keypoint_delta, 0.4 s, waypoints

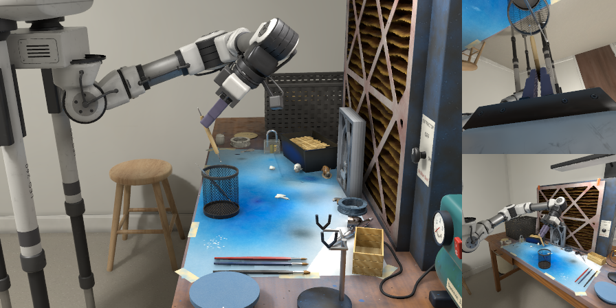R -56 265 1036, -65 75 15, -22 0 -98, 8. Camera 475, -1 31 95, 100 3 0

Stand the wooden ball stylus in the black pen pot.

R514556497498501493501501508
